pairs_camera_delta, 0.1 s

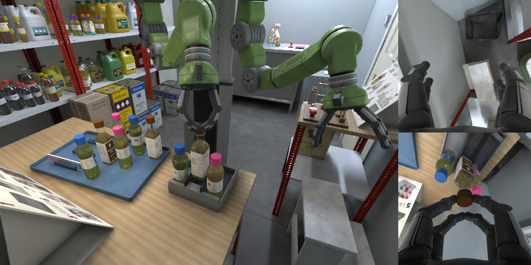R 2 -15 483, 4 99 11, 100 -4 4, 23, tips 18 -19 146, 18 20 146, -18 5 141, -18 -5 141. L 401 24 533, 20 97 15, -68 3 73, 126, tips 18 74 147, 18 -74 147, -18 -74 147, -18 74 147. Base. Camera 472, -1 -86 -52

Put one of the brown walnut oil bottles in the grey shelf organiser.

R: position x=-2 y=+16 z=+6 rotation rx=+0.0 ry=+0.0 rz=+0.0 grip=-15 thumb thumb_x=+0 thumb_y=+25 thumb_z=-11 index index_x=+0 index_y=-34 index_z=-17 middle middle_x=+0 middle_y=-18 middle_z=-10 ring ring_x=+0 ring_y=+17 ring_z=-10 | L: position x=+0 y=+0 z=+0 | base forward=+0 left=+0 turn_left=+0.0
